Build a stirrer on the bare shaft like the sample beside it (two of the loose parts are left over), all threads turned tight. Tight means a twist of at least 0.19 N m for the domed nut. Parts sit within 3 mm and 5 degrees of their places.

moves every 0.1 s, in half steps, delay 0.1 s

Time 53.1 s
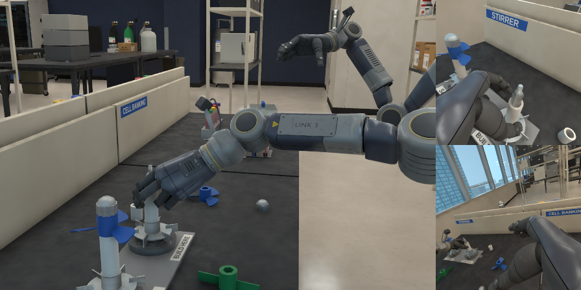C515 R562519564466552422406473522096t515488623i521606624m504606625r487607622l472604602e638563569 L470579448450573546569502573053t515487624i524419626m506419625r490460565l479461560e584542405

L527446490500502500500e512480471
L536436492498504500500e512474467
L542432502498504498500e512476471
L545442517500506498500e509482479
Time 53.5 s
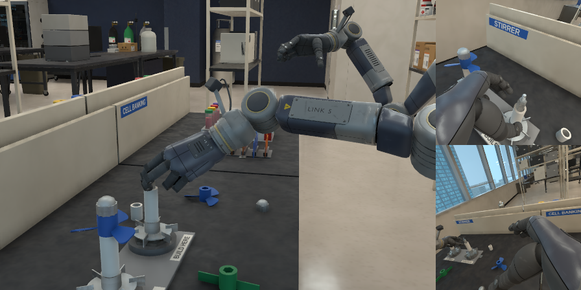C515 R562519564466552422406473522096t515488623i521606624m504606625r487607622l472604602e639563569 L476567446450574546570502572053t515487624i524419626m506419625r490460565l479461560e587538399

L542456534500506498500e501488490
L539476552498506498500e492496504
L536494570498506498500e485504517
L533512584500506498500e478510529
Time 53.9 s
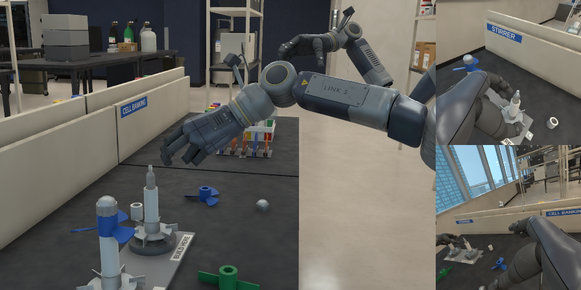C515 R562519564466552422406473522096t515488623i521606624m504606625r487607622l472604602e638563569 L485559454453575547573502569053t515487624i524419626m506419625r490460565l479461560e586537398

L529526592500508498500e474516538
L526536595498508498500e471518546
L522544595498508496500e471518552
L517550593498508496500e471518556
